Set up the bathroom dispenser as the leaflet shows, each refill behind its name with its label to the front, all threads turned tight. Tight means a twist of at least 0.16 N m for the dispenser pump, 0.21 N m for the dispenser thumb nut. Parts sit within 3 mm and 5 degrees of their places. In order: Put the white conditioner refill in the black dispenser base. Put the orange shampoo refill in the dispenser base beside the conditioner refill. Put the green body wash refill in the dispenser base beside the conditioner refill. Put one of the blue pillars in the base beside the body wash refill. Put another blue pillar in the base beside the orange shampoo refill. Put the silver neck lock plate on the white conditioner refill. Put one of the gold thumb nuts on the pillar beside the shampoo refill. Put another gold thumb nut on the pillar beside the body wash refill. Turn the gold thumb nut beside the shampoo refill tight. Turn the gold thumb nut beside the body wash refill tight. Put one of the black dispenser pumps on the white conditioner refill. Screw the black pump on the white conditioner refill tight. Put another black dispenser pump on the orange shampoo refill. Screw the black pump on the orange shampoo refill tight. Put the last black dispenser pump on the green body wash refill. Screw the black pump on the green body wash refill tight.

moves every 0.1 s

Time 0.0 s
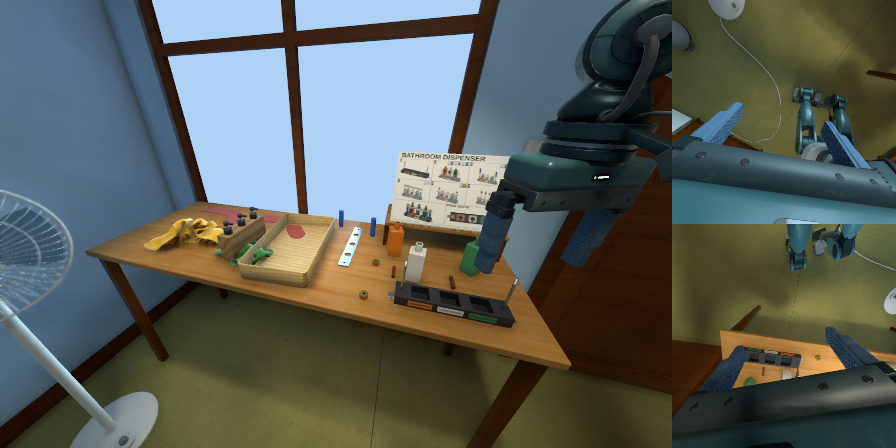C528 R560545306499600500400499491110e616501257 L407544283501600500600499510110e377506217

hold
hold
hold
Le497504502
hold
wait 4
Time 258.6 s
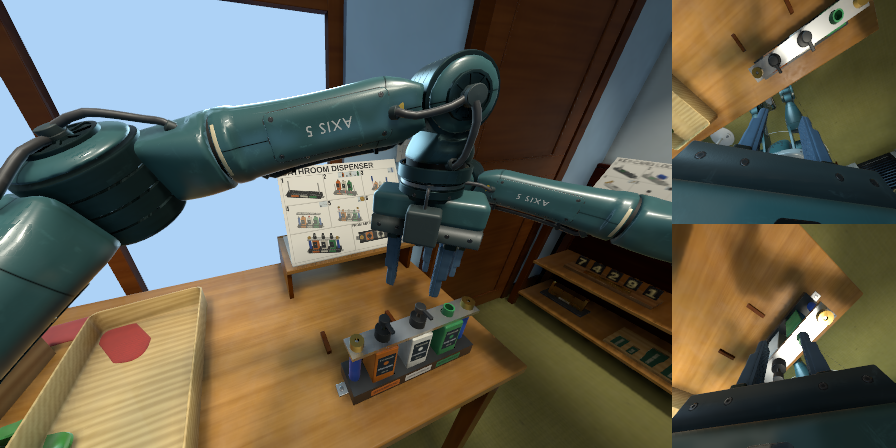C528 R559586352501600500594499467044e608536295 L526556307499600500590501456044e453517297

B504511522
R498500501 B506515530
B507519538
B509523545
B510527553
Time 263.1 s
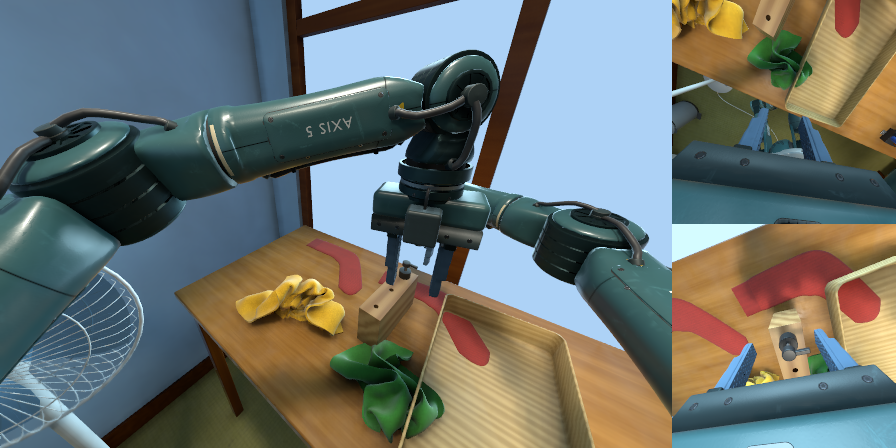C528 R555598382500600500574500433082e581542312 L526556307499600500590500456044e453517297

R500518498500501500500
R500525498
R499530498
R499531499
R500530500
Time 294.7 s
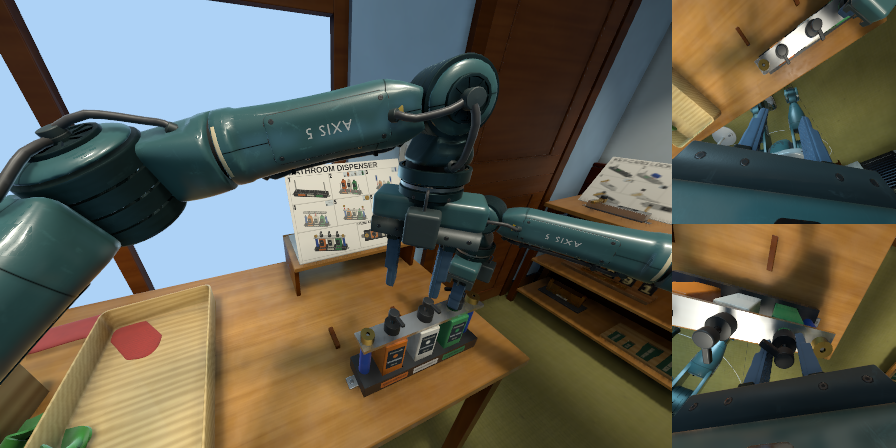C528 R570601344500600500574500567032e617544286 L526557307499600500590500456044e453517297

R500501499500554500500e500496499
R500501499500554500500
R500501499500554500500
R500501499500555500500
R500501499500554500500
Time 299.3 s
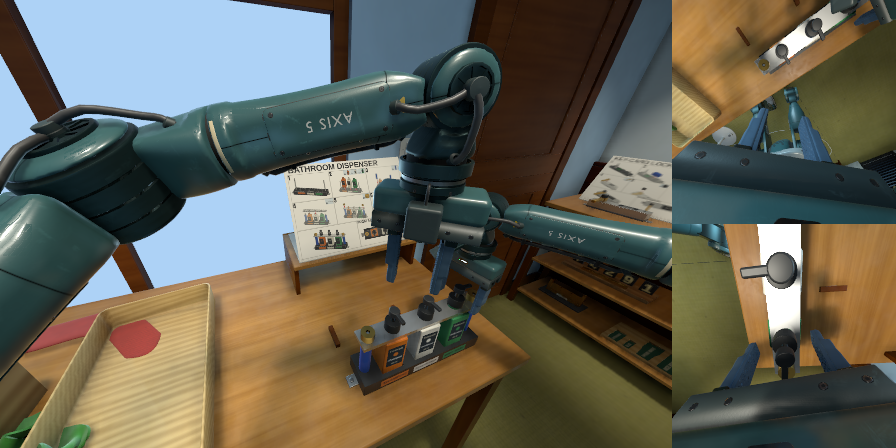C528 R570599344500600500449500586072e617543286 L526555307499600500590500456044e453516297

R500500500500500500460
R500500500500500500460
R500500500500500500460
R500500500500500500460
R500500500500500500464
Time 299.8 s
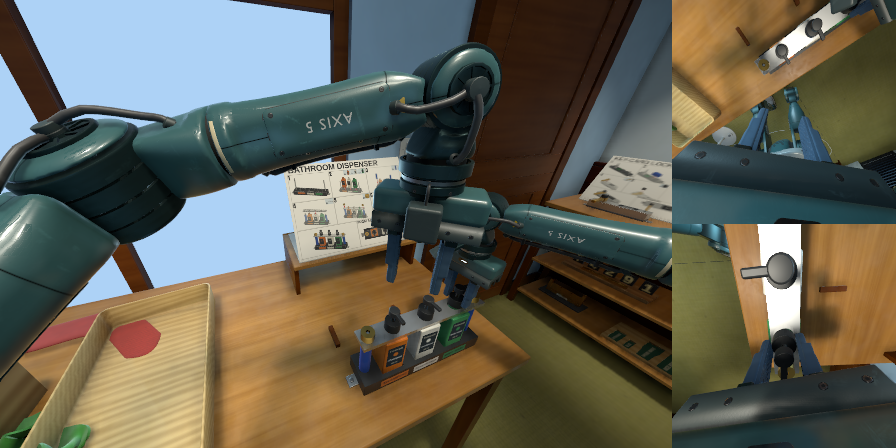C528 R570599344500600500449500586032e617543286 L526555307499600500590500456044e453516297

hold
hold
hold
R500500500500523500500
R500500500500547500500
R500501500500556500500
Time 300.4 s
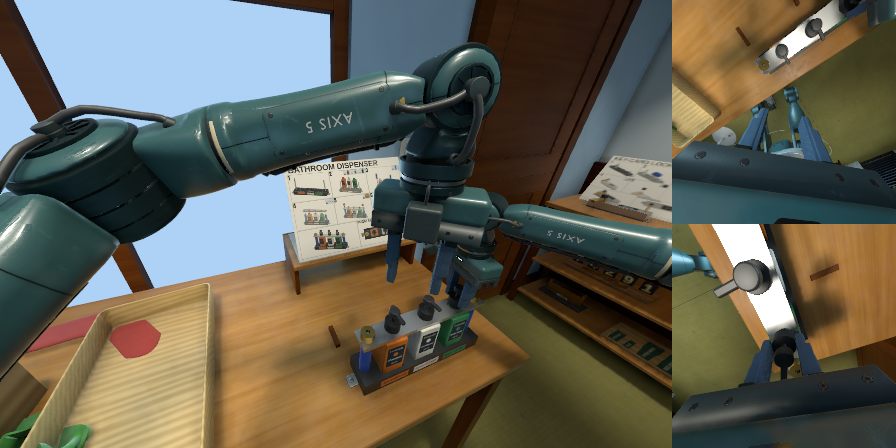C528 R570599344500600500490500599032e617543286 L526555307499600500590500456044e453516297

R500501500500556500500
R500501500500556500500e500497500
R500501500500557500500
R500501500500557500500
R501501500500556500500
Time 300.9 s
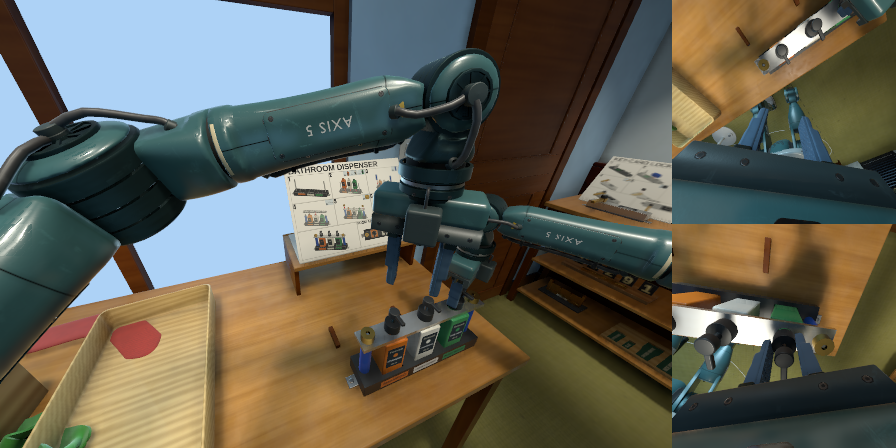C528 R570600344500600500580500559032e617543286 L526556307499600500590500456044e453517297

R501501500500556500500
R501501500500557500500
R501501499500557500500e499497501
R500501499500556500500
R500501499500556500500
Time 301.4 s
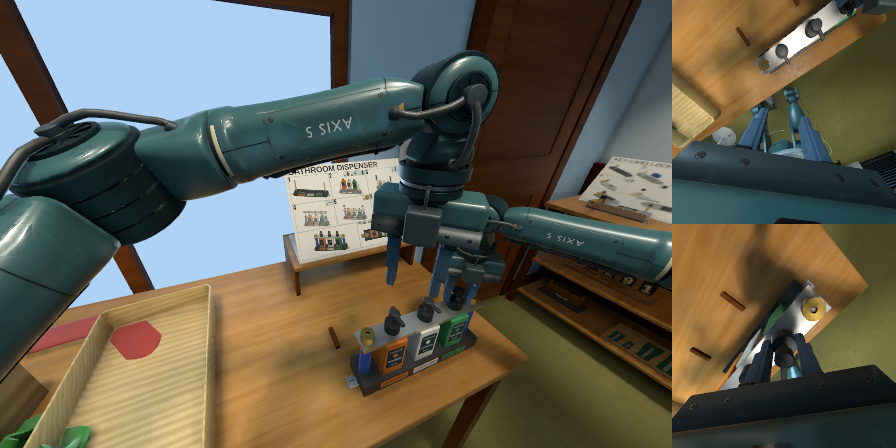C528 R570601344499600500592501461032e618543286 L526556307499600500590500456044e453517297

R500501499500557500500
R500501499500557500500
R500501499500556500500e499497501
R501501500500556500500
R500501500500556500500
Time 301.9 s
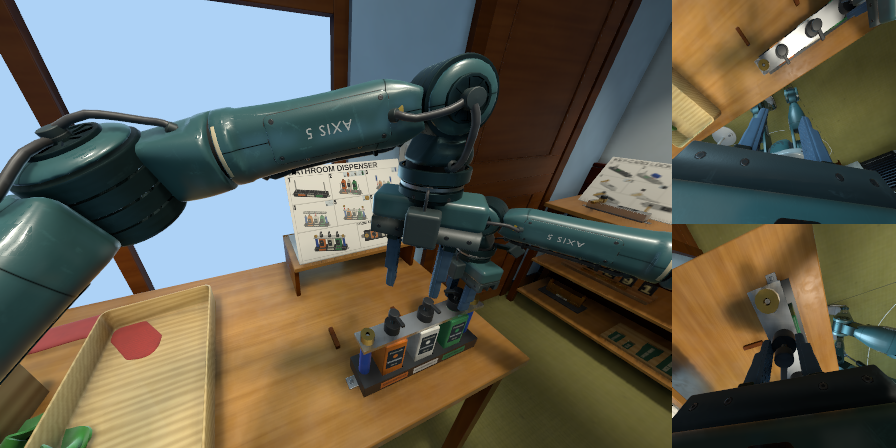C528 R570601344500600500514500401032e618543286 L526557307499600500590500456044e453517297

R500501499500557501500
R500501499500553501540
R500501500500533500500
R500500500500513500500
R500499500
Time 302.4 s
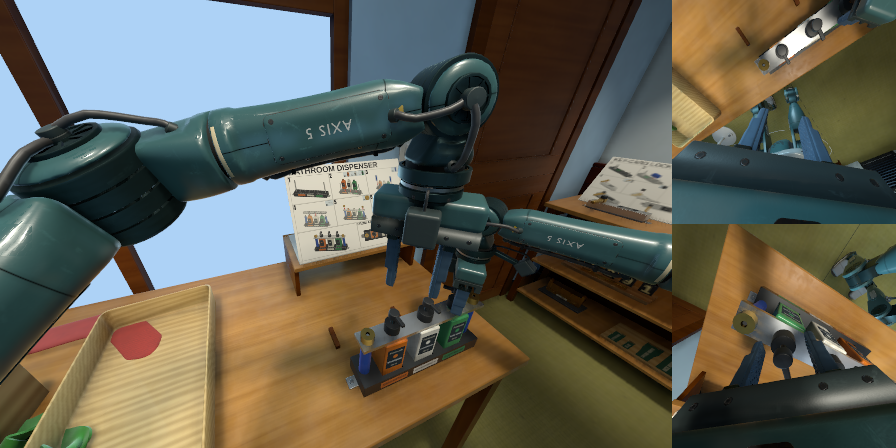C528 R570602344500600500454500411060e618544286 L526557307499600500590500456044e453517297

hold
hold
R500500500500496500500
R500500500500478500500e499498501
R500500500500460500500
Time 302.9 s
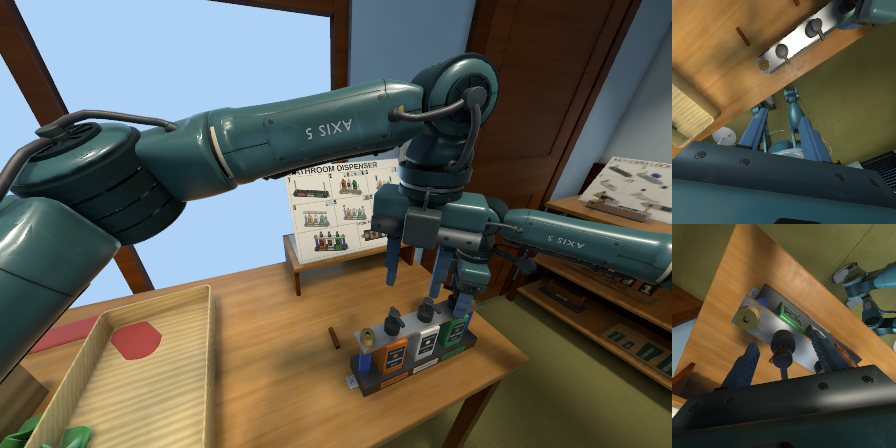C528 R570602344500600500474500404072e618544285 L526557307499600500590500456044e453517297

R500499501500450500500
R500500500500449499500
R500500500500448499500
R499500500500448500500e499499501
R500500500499448500500
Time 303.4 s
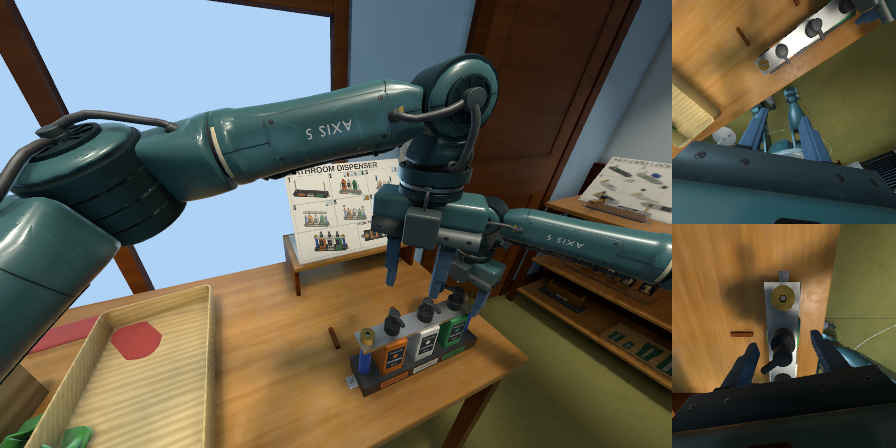C528 R570601344499600500563500422072e618544286 L526557307499600500590500456044e453517297

R500500500500449500500
R500500500500449500500
R500500500500448499500e499499501
R500500500500448499500
R499499500500448500500
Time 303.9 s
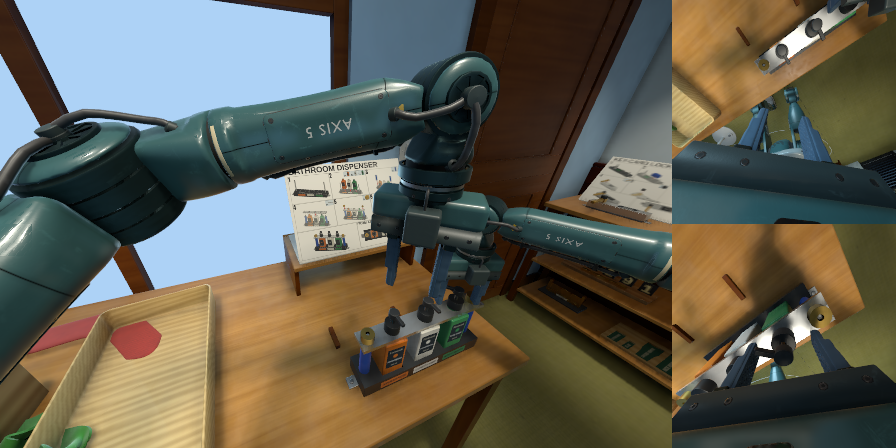C528 R570601344500600500600500506072e617544286 L526556307499600500590500456044e453517297

R500499500500448500500
R500500500500449500500
R500500500500449500500e499498501
R500500500500452500500
R500499500500469500500
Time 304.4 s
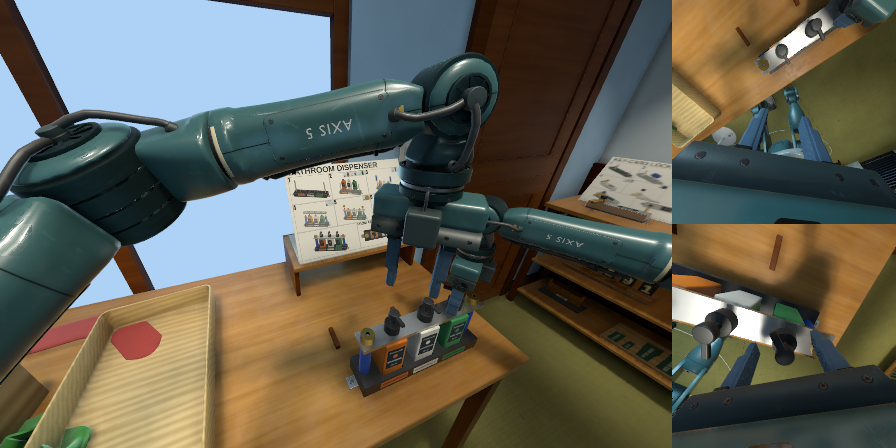C528 R570601344500600500558500582072e618544286 L526557307499600500590500456044e453517297

R500500500
hold
R500500500500500500460
R500500500500500500460
R500501500500500500460
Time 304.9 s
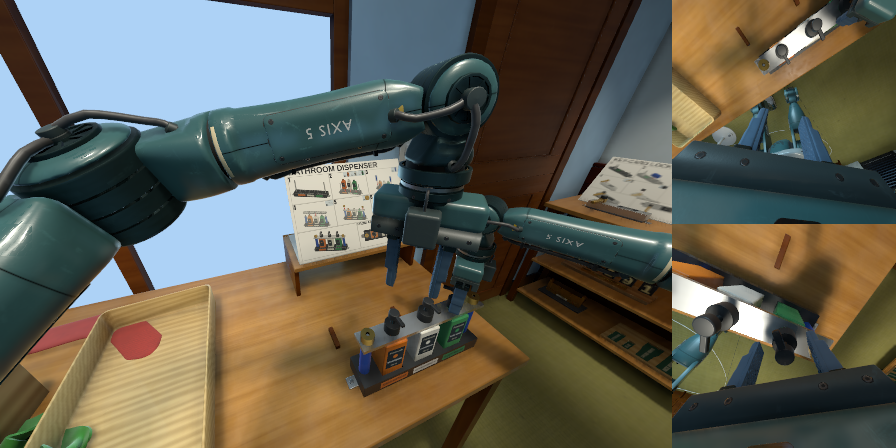C528 R570601344500600500554500584057e618544286 L526557307499600500590500456044e453517297

R500501500500500500460
R500500500500500500460
R500500500500500500460
R500500500500500500466
hold
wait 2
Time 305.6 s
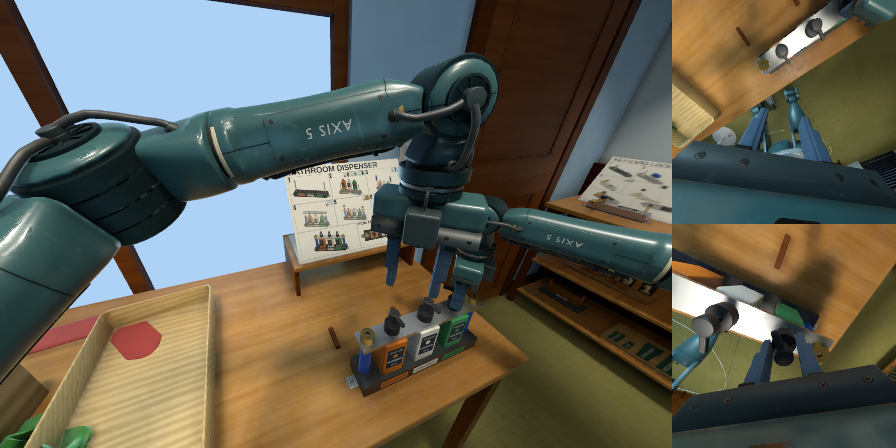C528 R570601344500600500554500584032e618544286 L526557307499600500590500456044e453517297

R500500500500523500500
R500500500500545500500
R499500500500554500500
R499500499500554500500e500496499
R499500499500555500500
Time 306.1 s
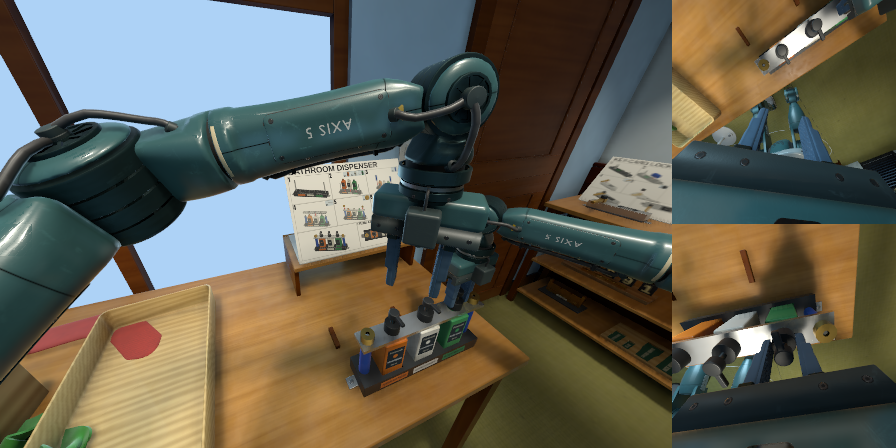C528 R570601344500600500596500528032e617543286 L526556307499600500590500456044e453517297

R499500499500555500500
R499500500500555501500
R499500500500555501500
R499500500500555501500
R499500500500555500500e500497500
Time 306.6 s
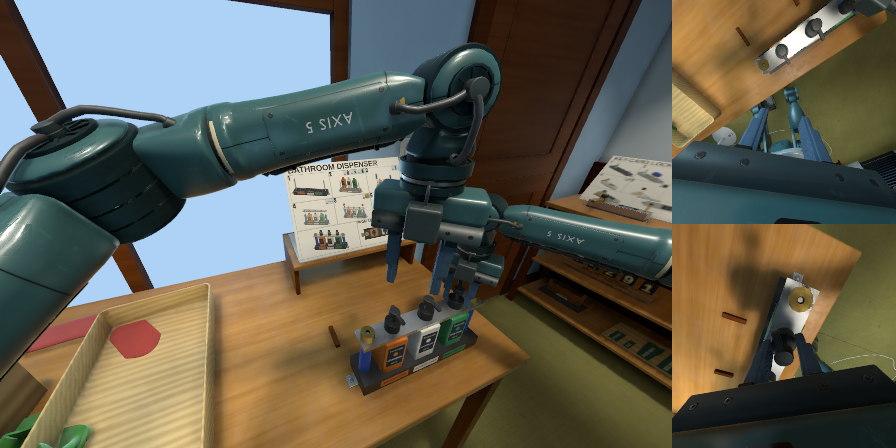C528 R570600344500600500575500433032e617543286 L526555307499600500590500456044e453516297

R499500500500555500500
R499500501501555501500
R500500501501554501500
R500500501500551501540
R500500500500533500500
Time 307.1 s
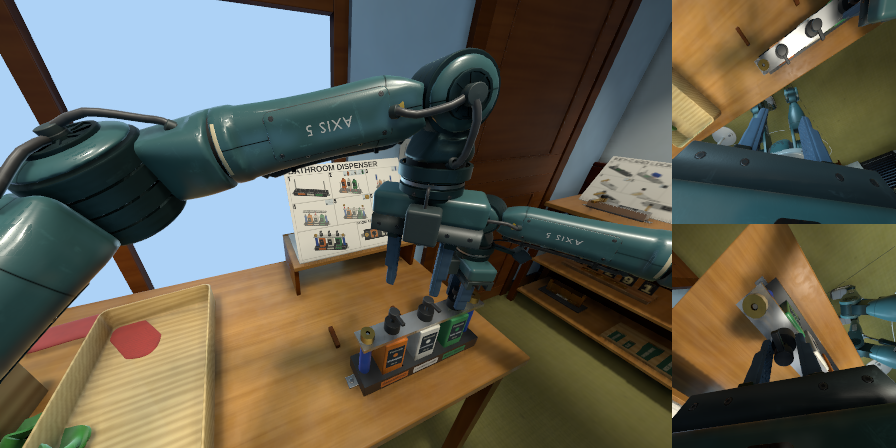C528 R570601344500600500486500401032e617543286 L526556307499600500590500456044e453517297

R500500500
hold
hold
hold
hold
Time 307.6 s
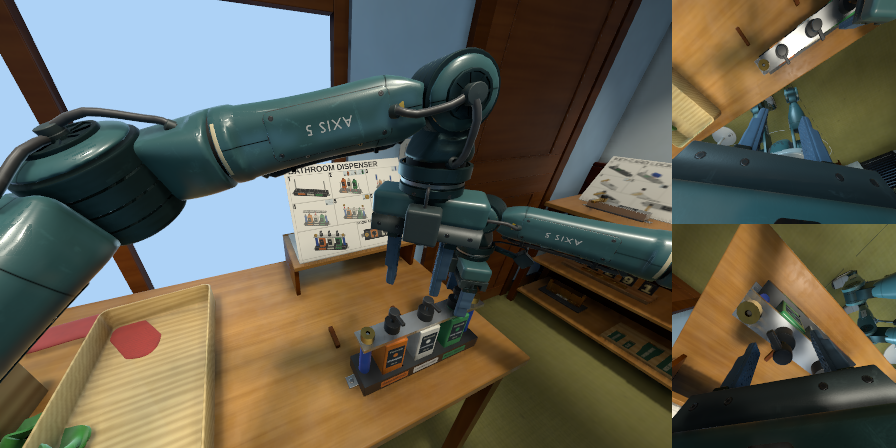C528 R570601344500600500475500403072e617543286 L526556307499600500590500456044e453517297

hold
R500500500500497500500
R500500500500479500500e499497501
R500500500500458500500
R500500500500448500500
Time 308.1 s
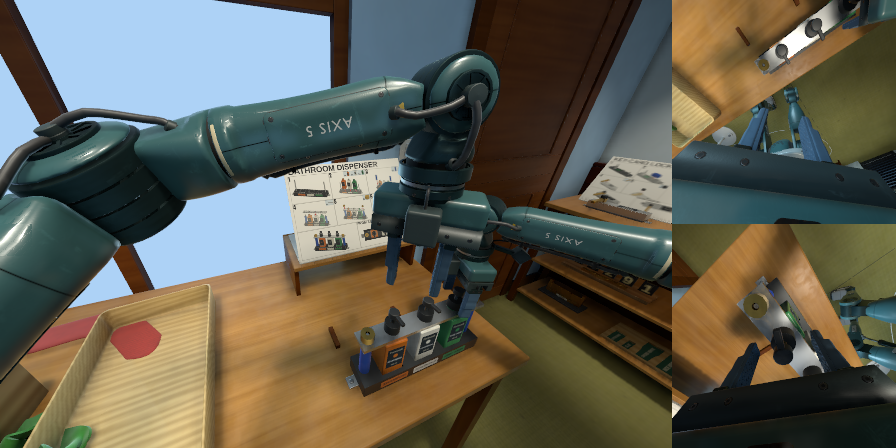C528 R570601344500600500506500400072e617543286 L526556307499600500590500456044e453517297

R500500500500446500500
R500500500500446500500
R500500500500447499500e499498501
R500500500500447499500
R500499500500446500500
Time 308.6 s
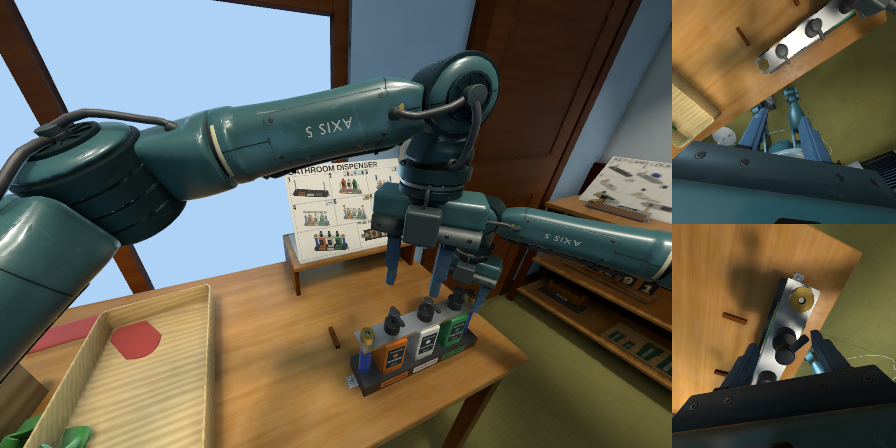C528 R569601344500600500586500449072e617543286 L526556307499600500590500456044e453517297

R501500500500446500500
R501500500500446500500
R500500500500446500500
R500500500500447500500e499499501
R500500500500447499500
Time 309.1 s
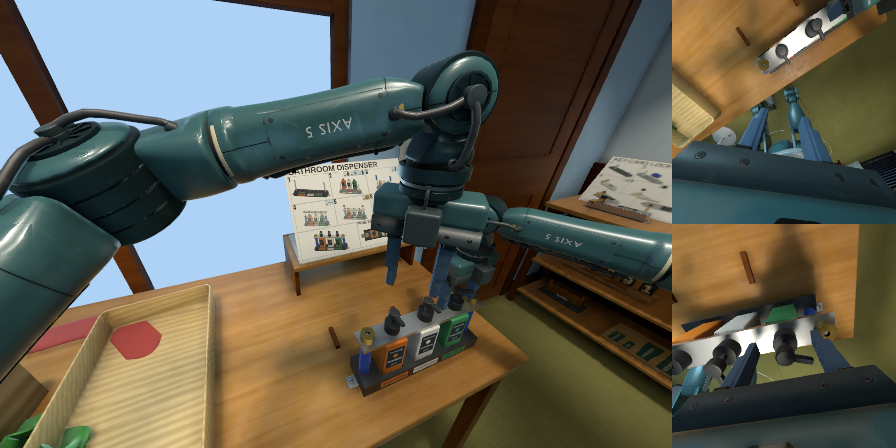C528 R570601344500600500590500545072e617544286 L526556307499600500590500456044e453517297

R500500500500450499500
R500500500500468500500
R500500500499488500500
hold
R500501500500500500460
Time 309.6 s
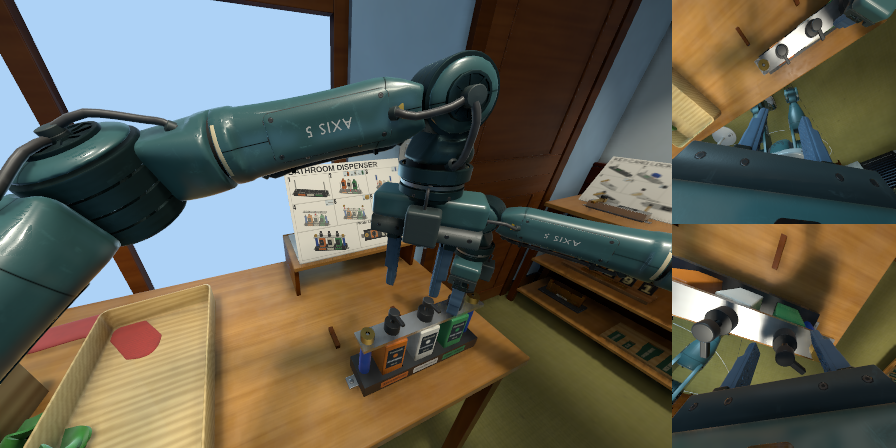C528 R570601344500600499558500581072e617544286 L526556307499600500590500456044e453517297

R500500500500500500460
R500500500500500500460
R500500500500500500460
R500500500500500500460
R500500500500500500460
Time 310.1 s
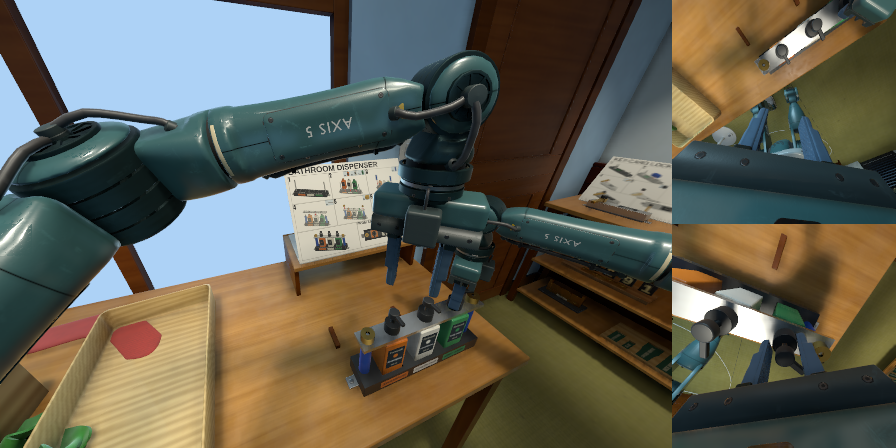C528 R570601344500600499558500581033e617544286 L526556307499600500590500456044e453517297

hold
hold
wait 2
R500500500500518500500
R500500500501536500500e501496498
R500500500501543500500
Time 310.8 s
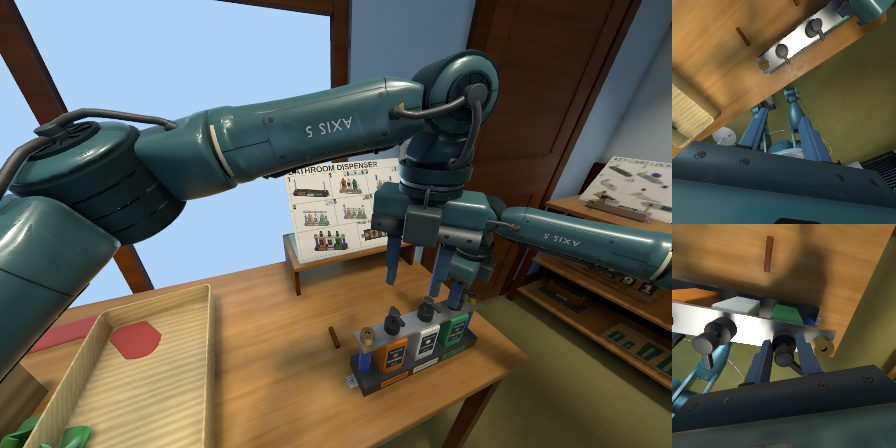C528 R570601344500600500577500564032e617543286 L526556307499600500590500456044e453517297

R500500500500542500500
R500500500500538501500
R500500499500533500500
R500500499500528500500
R500500499500525500500
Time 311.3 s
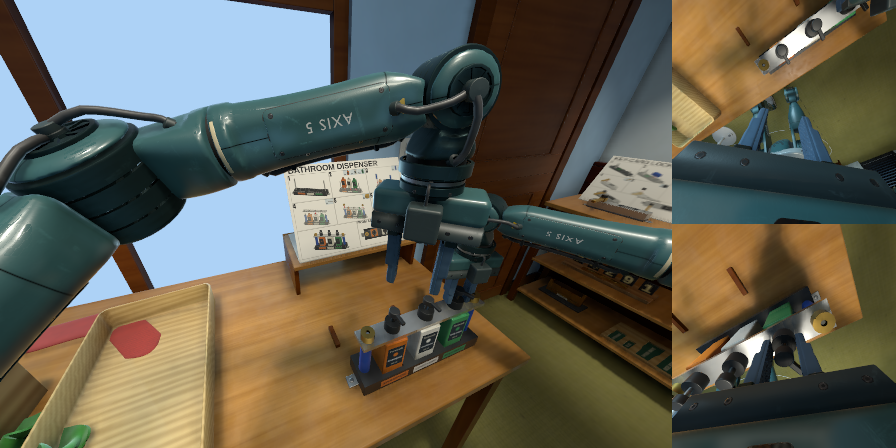C528 R570600344500600500600500504032e617543286 L526555307499600500590500456044e453516297

R500500500500522500500
R500500500500520500500
R500500500500517500500
R500500500500514500500
R499500500500508500500
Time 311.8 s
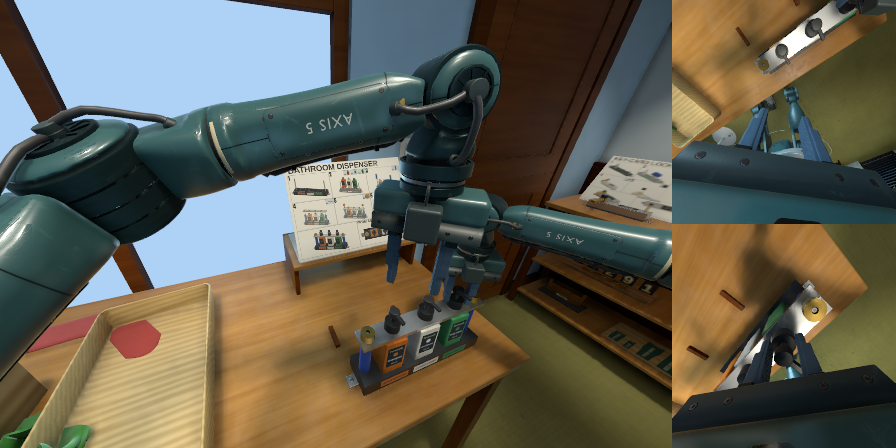C528 R570600344500600500596500471032e617543286 L526555307499600500590500456044e453516297

R499500500
hold
hold
R500500500500504500500
R500500500500506501500
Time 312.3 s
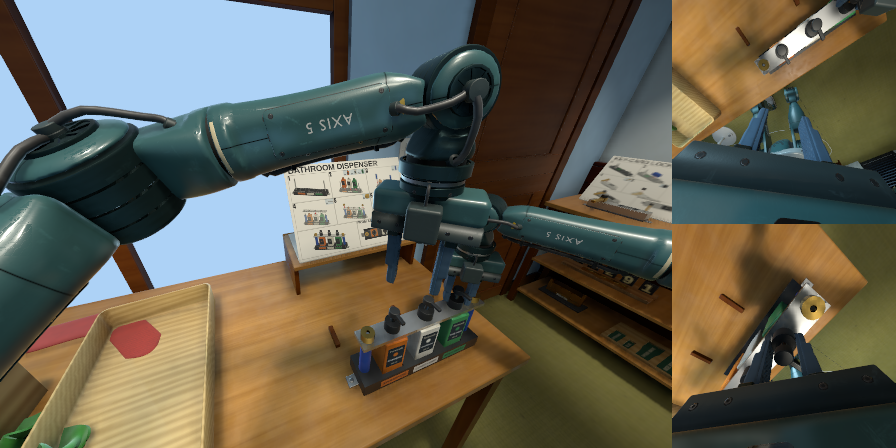C528 R570600344500600500594500467032e617543286 L526555307499600500590500456044e453516297

R500500500500505501500
hold
hold
R499500500500503500500
R499500500500506500500
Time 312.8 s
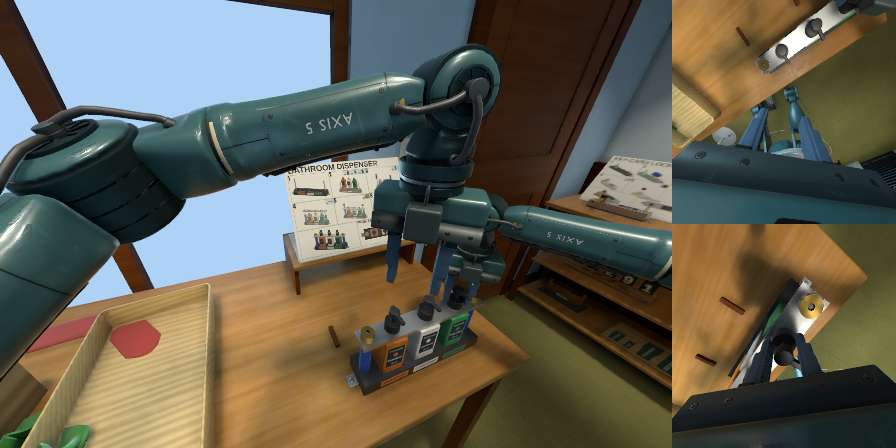C528 R570600344500600500592500462032e617543286 L526555307499600500590500456044e453516297

hold
hold
R500500500500501500500
hold
R500500500500501500512
hold
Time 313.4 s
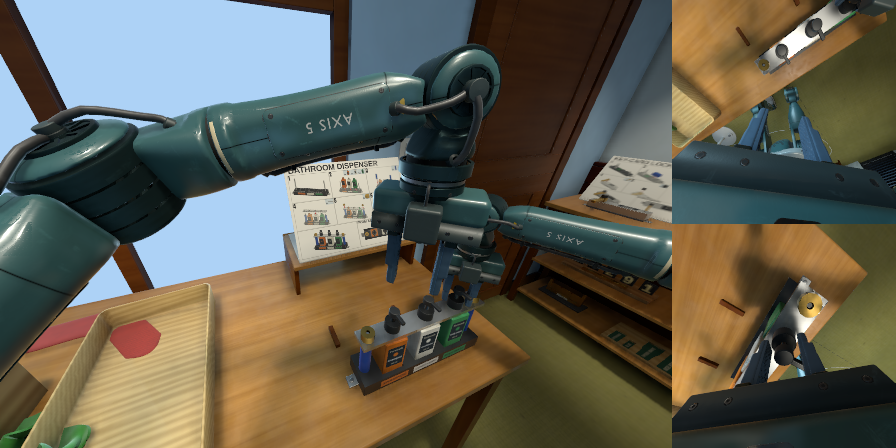C528 R570600344500600500591500459041e617543286 L526555307499600500590500456044e453516297

hold
hold
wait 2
R500487500
R500473500e499488500
R500461501
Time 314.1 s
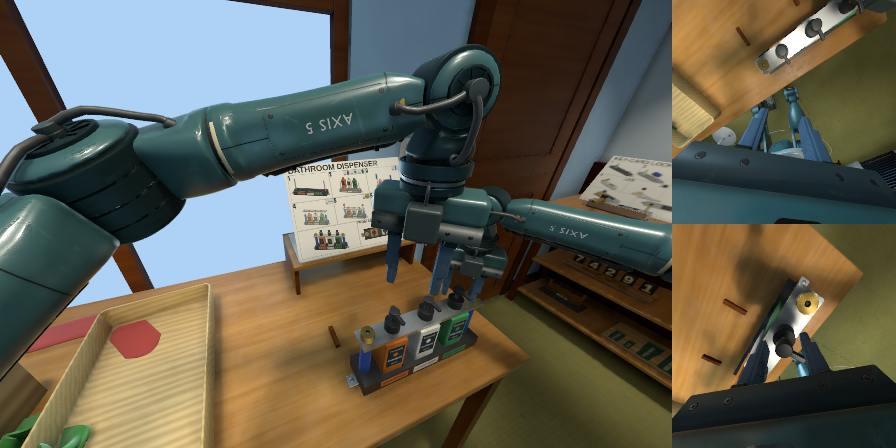C528 R570595344500600500591500459044e617541286 L526555307499600500590500456044e453516297

R500454503
R499452509
R498454516
R497462528
R496471536
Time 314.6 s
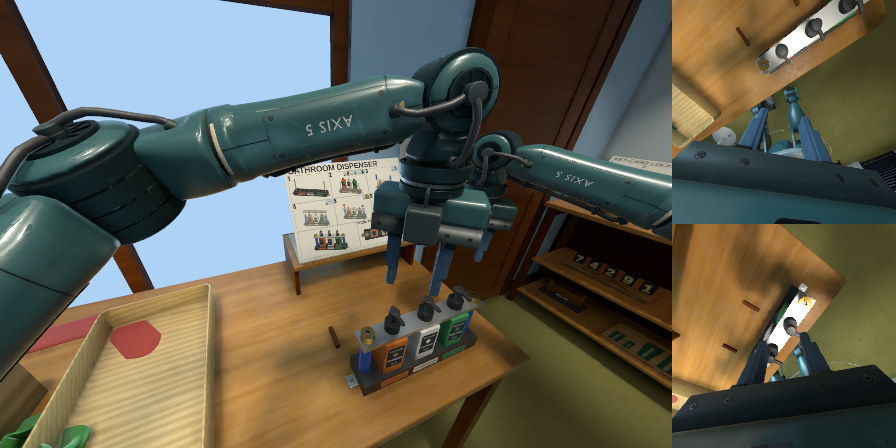C528 R569572351499600500591501459044e611533291 L526556307499600500590500456044e453516297

R496485532
R497495523
R500500511
hold
hold
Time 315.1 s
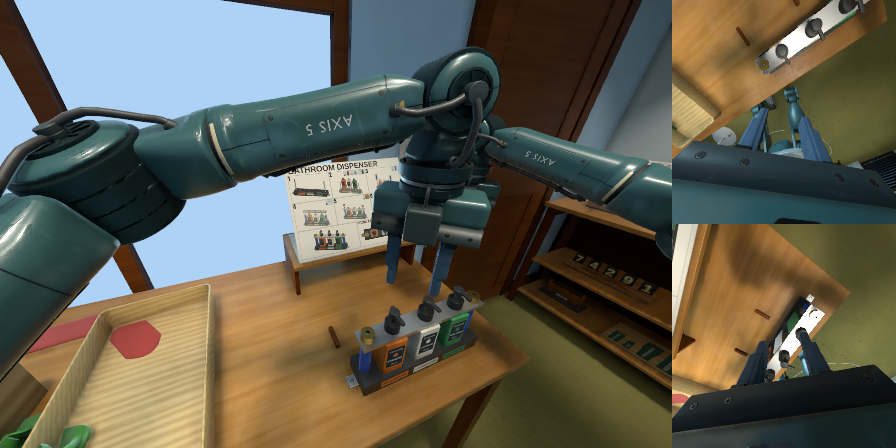C528 R568568361499600499591500459044e603531298 L526556307499600500590500456044e453516297

hold
hold
R500500501
hold
hold
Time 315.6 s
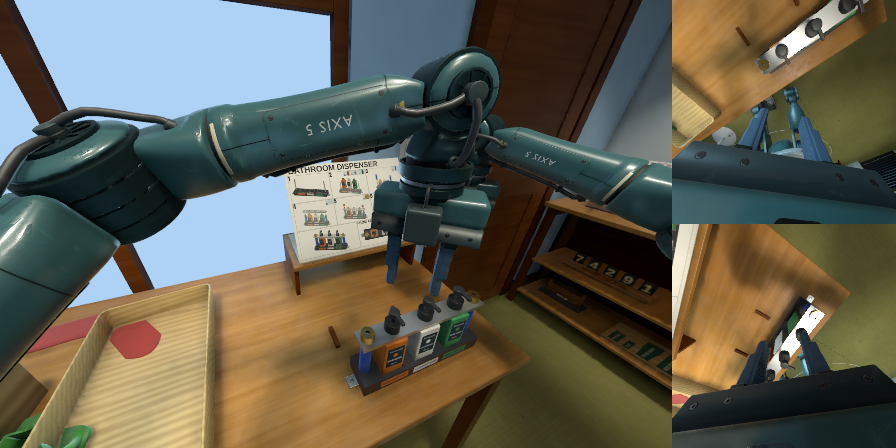C528 R568568362499600500591500459044e603531298 L526556307499600500590500456044e453516297

hold
hold
hold
hold
hold
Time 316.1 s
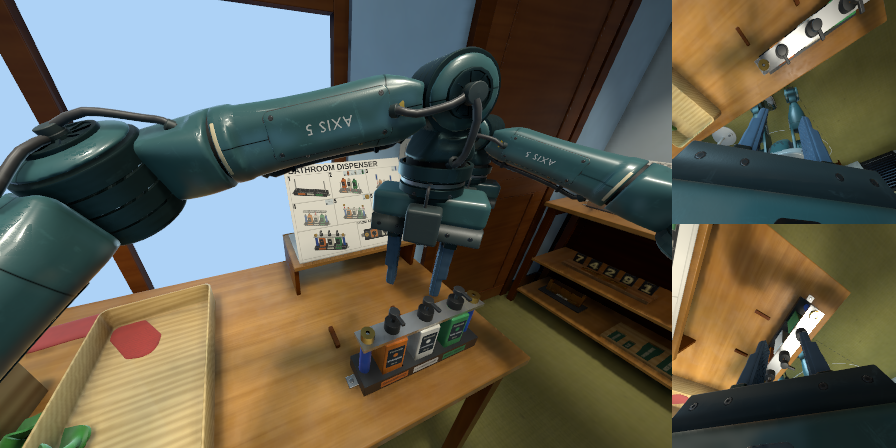C528 R568568362499600500591500459044e603531298 L526556307499600500590500456044e453516297

done
